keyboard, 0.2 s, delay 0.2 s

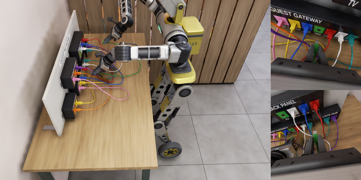R -197 853 1290, -71 70 3, 4 -1 100, 14. L -265 980 1124, -70 71 -3, -3 1 100, 14. Base. Camera 1039, 0 72 70, 100 0 0

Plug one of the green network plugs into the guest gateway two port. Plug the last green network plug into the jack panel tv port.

R> a2 s2 q1 x14 L> a8 s1 x14
